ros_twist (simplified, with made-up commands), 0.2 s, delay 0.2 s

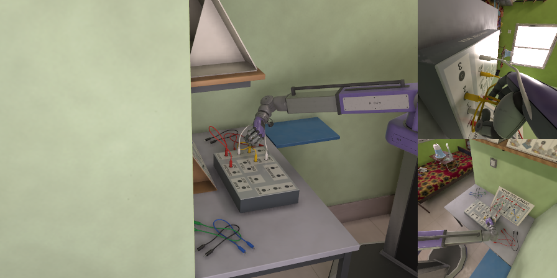R 515 -552 913, 75 -27 -60, 34 94 1, 5, tips 17 31 103, 18 66 104, 6 36 86, -9 31 77, -18 32 69. Base. Camera 1762 848 1928, -53 -71 -47, -80 60 0

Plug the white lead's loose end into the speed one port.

twist: {linear: {x: -0.034, y: 0.014, z: 0.101}, angular: {x: 0.00, y: 0.00, z: 0.00}}
gripper: {position: 0.004}
thumb: {thumb_x: -0.007, thumb_y: -0.034, thumb_z: 0.016}
index: {index_x: -0.007, index_y: 0.030, index_z: 0.020}
middle: {middle_x: 0.001, middle_y: 0.008, middle_z: 0.017}
ring: {ring_x: -0.004, ring_y: 0.007, ring_z: 0.022}
little: {little_x: -0.010, little_y: 0.007, little_z: 0.025}
cmd_vel: {linear: {x: 0.000, y: 0.000}, angular: {z: 0.00}}
